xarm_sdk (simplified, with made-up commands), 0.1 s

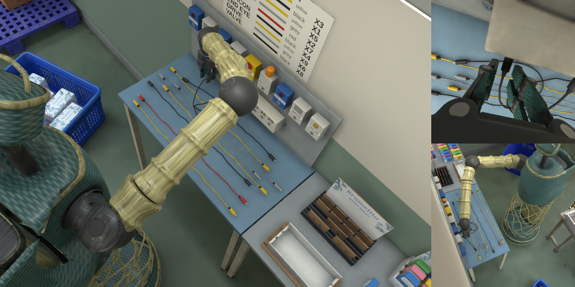R 861 -6 981, 4 -1 -100, -24 -97 0, 27. Base. Camera -40 -597 2272, 43 24 -87, 58 -81 6
arm.set_servo_cartesian([861.5, -6.3, 981.0, 179.9, -2.2, -14.2])
arm.set_gripper_position(208)
base.move(0.0, 0.0, 0.0)

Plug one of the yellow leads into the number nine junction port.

arm.set_servo_cartesian([856.9, -5.1, 985.7, 179.8, -2.1, -14.2])
